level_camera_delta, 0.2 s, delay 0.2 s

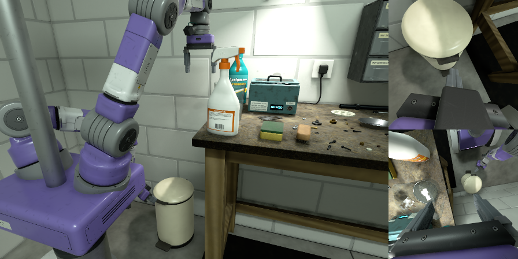R 23 68 846, 0 100 0, -95 0 31, 94. L -228 749 937, 47 79 39, 64 0 -77, 0. Camera 1160, 0 35 94, 100 1 0

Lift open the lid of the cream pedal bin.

R500505500 L500505500
